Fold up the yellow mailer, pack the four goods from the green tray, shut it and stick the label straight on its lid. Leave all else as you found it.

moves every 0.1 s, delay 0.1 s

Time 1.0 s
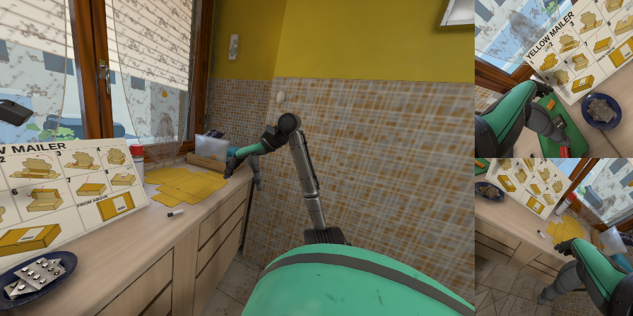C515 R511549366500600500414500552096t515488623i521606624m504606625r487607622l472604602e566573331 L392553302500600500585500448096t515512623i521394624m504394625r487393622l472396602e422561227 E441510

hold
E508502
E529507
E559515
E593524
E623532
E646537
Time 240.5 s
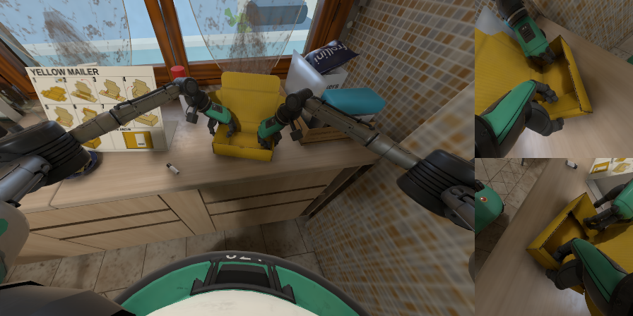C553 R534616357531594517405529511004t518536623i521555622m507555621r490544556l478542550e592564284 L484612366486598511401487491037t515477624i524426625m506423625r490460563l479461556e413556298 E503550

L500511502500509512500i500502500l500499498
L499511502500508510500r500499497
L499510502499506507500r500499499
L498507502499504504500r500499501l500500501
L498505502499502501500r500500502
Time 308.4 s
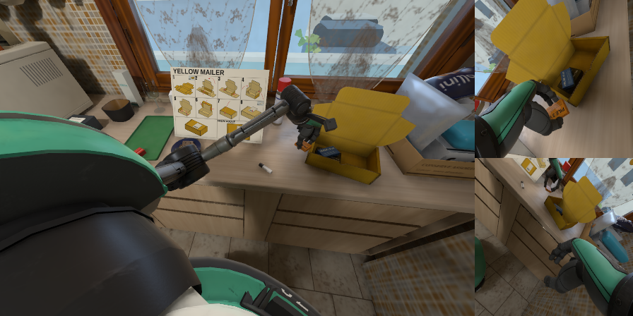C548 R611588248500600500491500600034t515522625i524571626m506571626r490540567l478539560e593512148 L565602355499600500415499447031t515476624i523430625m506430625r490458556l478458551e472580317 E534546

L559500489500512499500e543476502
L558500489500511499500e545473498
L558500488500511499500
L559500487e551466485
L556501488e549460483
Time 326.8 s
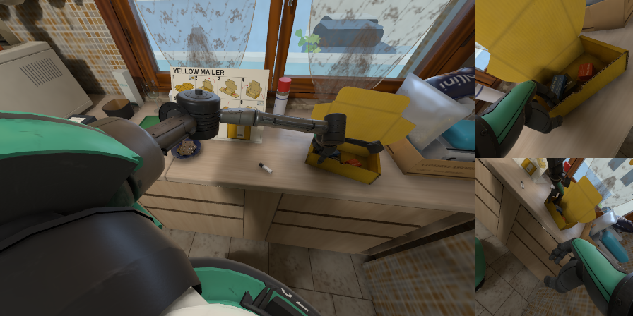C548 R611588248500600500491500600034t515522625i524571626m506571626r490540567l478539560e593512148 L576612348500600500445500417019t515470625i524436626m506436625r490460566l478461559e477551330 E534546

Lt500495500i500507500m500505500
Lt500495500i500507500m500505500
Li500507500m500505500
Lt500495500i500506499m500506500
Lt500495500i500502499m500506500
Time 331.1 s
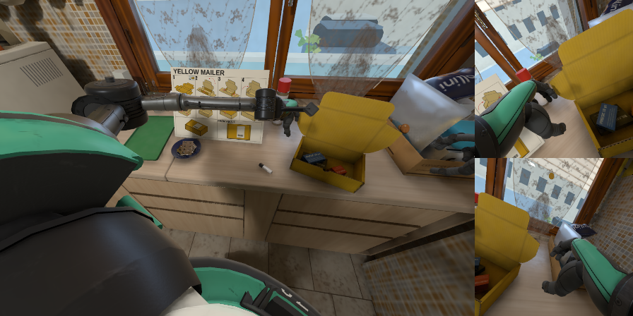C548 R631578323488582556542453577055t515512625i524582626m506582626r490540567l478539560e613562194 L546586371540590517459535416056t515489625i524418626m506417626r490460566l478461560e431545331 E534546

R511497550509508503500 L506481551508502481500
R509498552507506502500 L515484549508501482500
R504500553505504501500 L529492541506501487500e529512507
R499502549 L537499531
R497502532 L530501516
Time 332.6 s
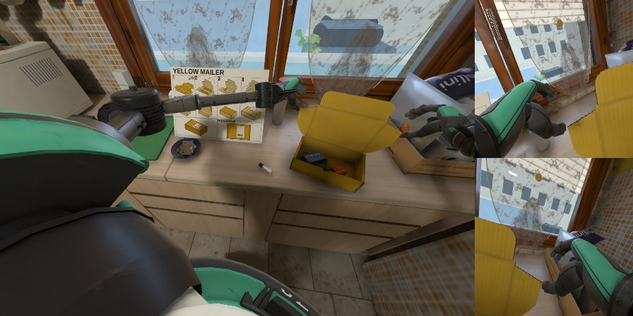C548 R634578352490575566550447568055t515512625i524582626m506582626r490540567l478539560e606568222 L560580395561575525468553422056t515489625i524418626m506417626r490460566l478461560e443550333 E534546

hold
R499502502 L503502499
R498504503 L506504497
R497503503 L506504496
R496502500 L504502495
R493502495 L499502492
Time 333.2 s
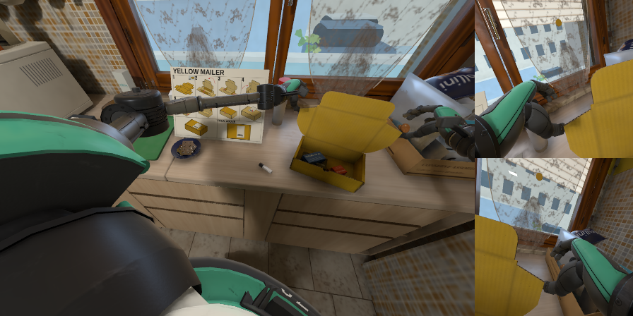C548 R633579353490575566550447568055t515512625i524582626m506582626r490540567l478539560e605568223 L562581394561575525468553422056t515489625i524418626m506417626r490460566l478461560e444551333 E534546

R492504490 L496504488
R491504487 L494505486
R492504488t501499500 L494504487
R495503492 L497503491
Rt502498500
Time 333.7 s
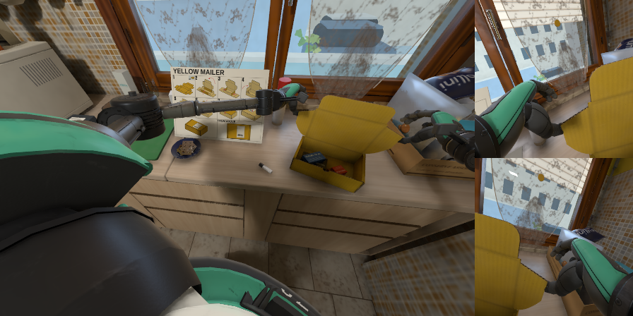C548 R629581348491575566551447568054t514512625i524582626m506582626r490540567l478539560e606572218 L559583389561575526468553422055t514488625i524418626m506417626r490460566l478461560e441553332 E534546

hold
Rt503498500
Lt503501500
R496501498 L500501495
R490502493e501503492 L500502488
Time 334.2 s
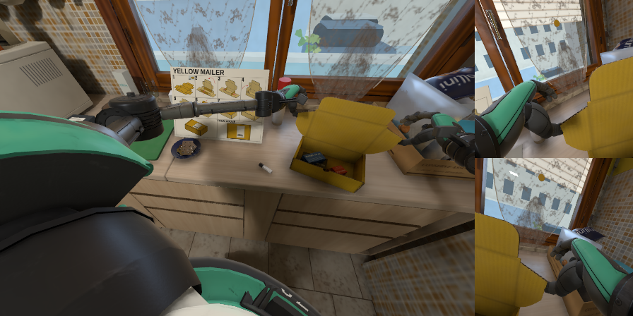C548 R629581348490575566550447568055t514512624i524582626m506582626r490540567l478539560e606572217 L559583388561575525467553422055t513488624i524418626m506417626r490460566l478461560e440553332 E534546

R484503490t504498500 L501503481
R479503490 L503503476t505502500e497502499
R476503492500500501500t507498500 L507502475t507503500
R477503495 L509503477
R479503498t505499500 L510503481t506502500
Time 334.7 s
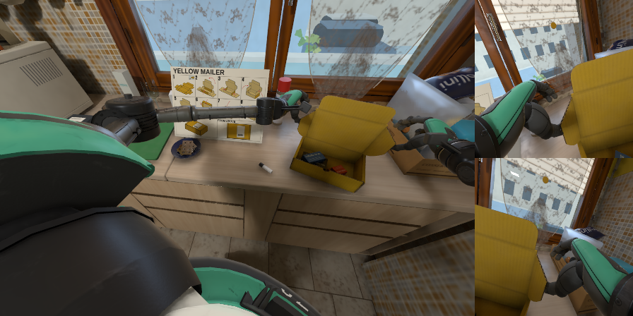C548 R620582343490575565550447568056t516511624i524582626m506582626r490540567l478539560e604576212 L560584378561575525467553422057t515490624i524418626m506417626r490460566l478461560e439554331 E534546

R481502500 L510502483t504501500
R482501502 L511501485i500500499
R484500503 L511500488
R488499503 L509500492
Lt503501500
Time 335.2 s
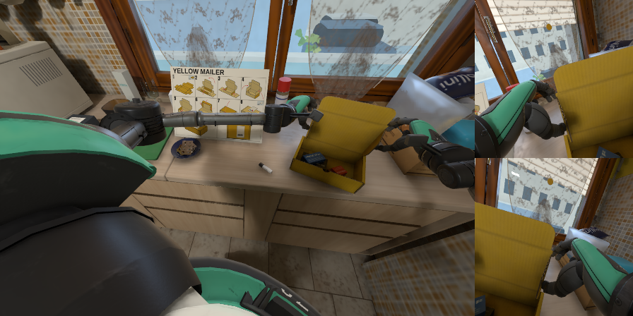C548 R612583344490575565551447568056t516511624i524582626m506582626r490540567l478539560e601579212 L565585371561575525467553422056t516489624i524418625m506417626r490460566l478461560e442557331 E534546

hold
R499500500t502499500
hold
Rt500502501i500498500m500498500 L500500499500501500500t500498501i500502501m500503500
R498501497500498500500t500505500m500497499r500501499 L499501496500503500500t499494500i499503500m500503499l501500499
R497503493500495500500t500513499i499494499m500494498r500500498l501500498 L498502494500506500500t500486499i499507500m500507499r500500497l501499498
R496504492500493500500t502523496i499488498m500488497r500500497l501500497 L497504492500508500500t502475495i499513498m500512497l501500497
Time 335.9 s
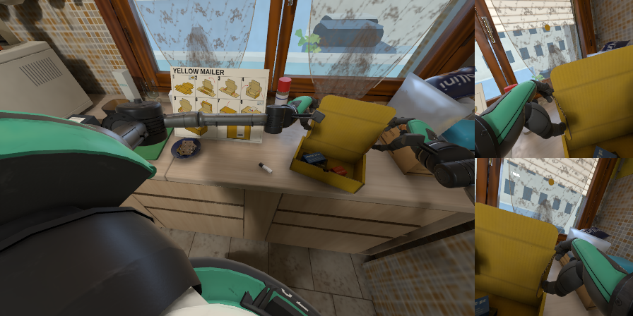C548 R611583343489575565549447569050t515515624i524580626m506580625r490540566l478539560e602579211 L565585370562575524465553423050t514485624i524420625m506420625r490460566l479461559e441556331 E534546

R495505492500493500500t502525495i499486498m500487498r500500497 L497506491500508500500t503474494i499514498m500514497r500500497l501500497
R494508492500494500500t503525493i499485498m500488497r500500497l501500497 L496508490499506500500t503482496m500510498r500500497l501500497
R493511490500495501500t502509497i499493499m500496499r500500497 L495511489499505500500t502495499m500505500r500500497
R492514488500496501500t502501500i500492499m500496500r500500497l501501498 L494514487t502502502i500505500m500501501r500500497l500500498
R491517487t502496503i500494500m500499502l500500498 L494517487t501505502l500500498e493506496
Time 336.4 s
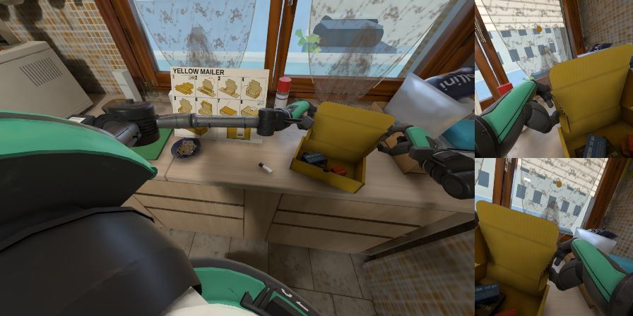C548 R608587339482575564542447574012t514541619i523569624m506565622r490540562l479539555e605576205 L563589365564575516457553427014t514462620i523431624m506435623r490460561l479461555e436557330 E534546

R491520488t502493504i500497500m500500502r500501500l501500500 L494520487t501507503i500501501m500498502r500499500l501500500e494508495
R492522489t501487504i500502501m500505502r500500503l500500503 L495521489t501510503i501497501m500496502r500500502l500500502e495510494
R494524491501500499500t501484503i500505501m500508502r500500504l500500504 L496523491501500499500t501513503i501494501m500494502r499499505l499499504e496513493
R495524493t502486502i500505500l500499503 L497522493502500499500t502512502l500500504
R497517496t502489502i500503500r500500502l500500502 L498515495t502509501i500497500r500499503l500500504
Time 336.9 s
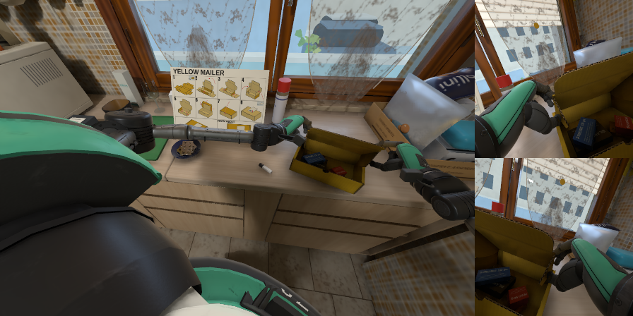C548 R605597333482574564540446574029t513527624i524572626m506570625r490540564l479539557e602581199 L560599360565575517457554428029t513474624i524429625m506430625r490460563l478460557e434563327 E534546

Rt503492501m500502500r500500502l500500502 Lt503506501r500500502l500500502
R499502500500500500500 Ll500500501
Rt503497500i500499500 Lt503503500
Lt503502500
Rt503497500i500501500m500503501 L500500500t503503500i500499500m500498499
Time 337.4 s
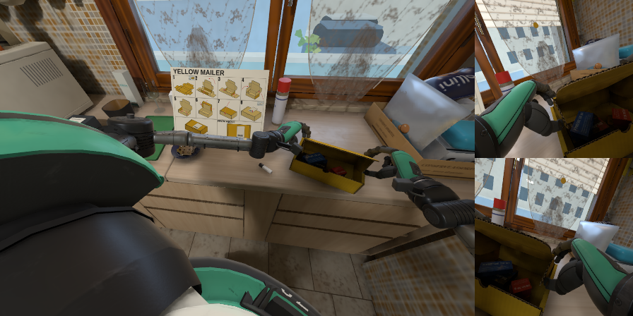C548 R604600333482574565540445573040t514518624i524574626m506573625r490540566l479539560e601582199 L559602359565574517457554428038t514481624i524427625m506428626r490459566l478461560e434564326 E534546

R501500500497498500500t503494500i500504500m500506501 L499500501498503502500t504506500i500495500m501494499
R504498500492496501500 L497498503496506506500t503506500i500496500
R509492498488497499500m501505500 L493492506495505511500t503505500i500497500m500497500
R513486494486499497500t501501500m500498500 L490486508495502514500t501499500m500501501
R514475489487502496500t499506500m500494500 L493485514497503517500t499491500m499508501
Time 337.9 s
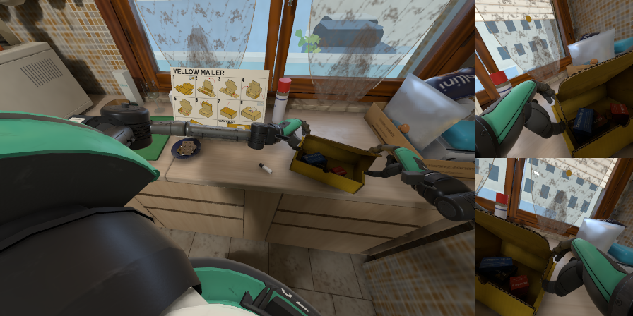C548 R607597331481583553537456582051t517513624i524579626m507579626r490540566l479539560e608573200 L557600360555583509446544428049t517487624i524422625m507422625r490459566l478461560e433554329 E534546

R514463486491504495500m500494500 L498486522500506518500t498487500m500511500
R510455486493505495500t498505500m500494500 L506487528501509518500t498488500m500513500
R504453488494505495500t499504500 L511489530500510518500t499489500m500506500
R495453491494505495500t500504500e509481506 L516491530500510518500t500497500m500505500
R487454494494504495500i500498500m500498499 L518493529501509518500t500496500m500503500
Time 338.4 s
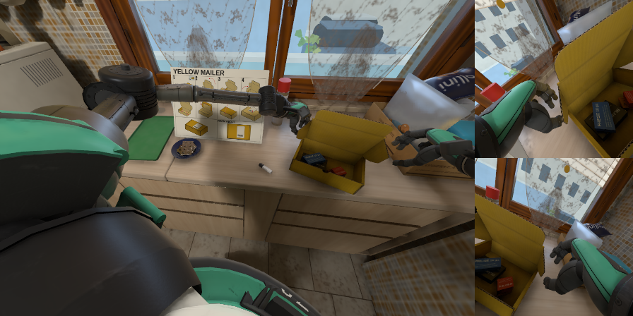C548 R610577324492590543540464584039t515521624i524578626m506570626r490540566l479539560e613563200 L559594374529596504426525437027t515471625i524422625m506436626r490459566l478461560e447537335 E534546

R477459501493504495500t501518496i499489499m500491497r500501498l500500498 L519494527502509518500t500497499i500503500m500503499
R469466510494505495500t500502500i500496500m500500499r500501500l501500500 L519494526502510518500t502480493i499511498m499510496r500500498l501500498
R462478519494505495500i500495500l500500501 L518497515502512513500t500498500i500504500m500501500r500501500l501500500e542497496
R459488524494505495500m500505501l500500501 L515501503503515507500i500506500
R457495527494505495500m500502501 L513503496505516503500i501508501r500500501
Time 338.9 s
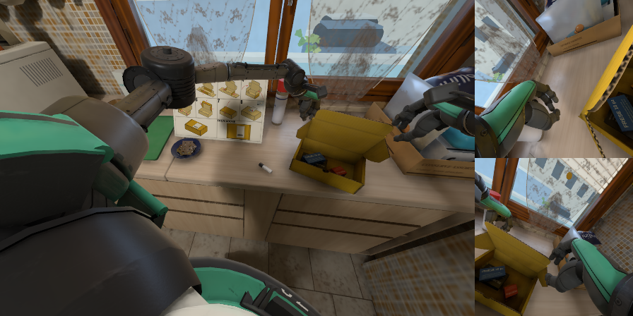C548 R595562329503594533545469584031t515525624i524571625m506570625r490541566l479539560e611559219 L567592383505600505411506454014t515464623i523429625m506441625r490460566l479461559e468533334 E534546

R456499528494504495500e480493552 L512504494505517502500t501495498i500504499m500503498l500500499
R457504528494504495500t500499500e477491549 L512504493505517501500t500501500i500501500m500499500l500501500
R460508526494505495500 L512504493505517501500i500503500
R473508517496504496500 L513505493505517502500t500497500i500504500m500501500l501500500
R488504507 L513504494505516502500t501485495i499509498m500508497r500500497l500499498
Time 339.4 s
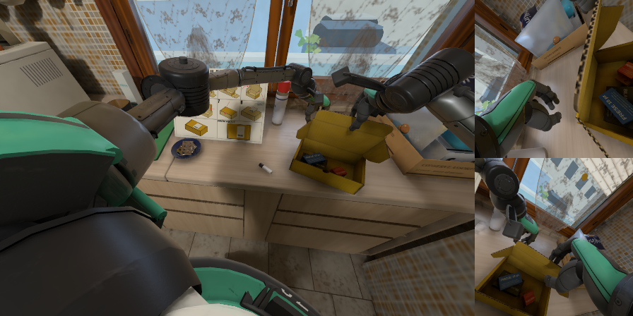C548 R576565342513597522549474583032t515523624i524571625m506570625r490541566l479539560e601556242 L574595380504599512402506483012t515466624i524436625m506439625r490460566l479461559e475538332 E534546

L514503493504516502500t500502500i500502500m500499500r500500501l500499500
L514503492505517502500t499507502r500500501l500500501
L513504493505517502500m500494502
L512504494505517502500
L512504494504517502500
